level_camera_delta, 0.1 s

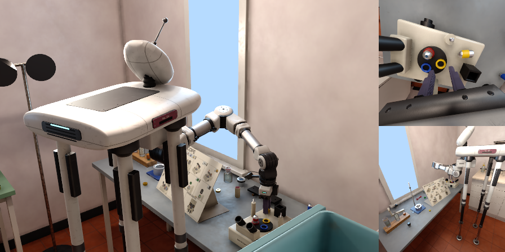R 306 881 1419, 1 100 0, 40 -1 92, 34. Base. Camera 1026, -1 33 94, 100 3 0

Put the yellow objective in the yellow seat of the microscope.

R501494505500442499503 B500500500
